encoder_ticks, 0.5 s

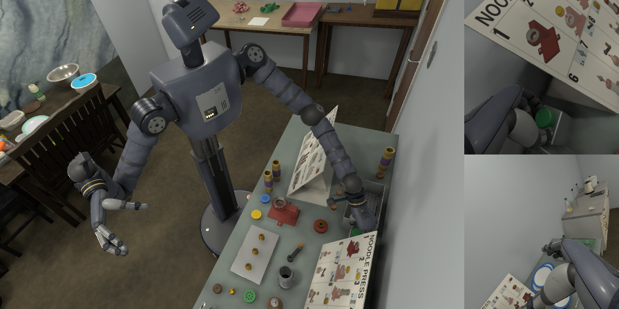R joints -4 41 62 136 68 -87 74, 401 -438 1384, 70 56 -44, 63 -77 1, 96, tips 15 -12 123, 21 106 124, 4 106 125, -13 107 122, -28 104 102. L joints 48 21 -62 44 50 -33 8, 680 199 890, 0 0 -100, -96 27 0, 22, tips 16 -22 124, 15 -73 126, 7 -45 63, -10 -43 56, -22 -42 51. Torso joints 909. Base. Camera 850 -358 1963, -59 31 -74, 60 78 -15
2004,2516,2748,3591,2823,1063,2888,96,15,-12,123,21,106,124,4,106,125,-13,107,122,-28,104,102,2594,2285,1338,2553,2617,1677,2142,22,16,-22,124,15,-73,126,7,-45,63,-10,-43,56,-22,-42,51,909,0,0,2048

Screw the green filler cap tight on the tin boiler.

2006,2518,2748,3590,2823,1062,2889,96,15,-12,123,21,106,124,4,106,125,-13,107,122,-28,104,102,2567,2179,1430,2544,2139,1425,2833,27,15,-18,124,15,-76,126,7,-43,70,-10,-40,60,-22,-40,54,908,0,0,2048
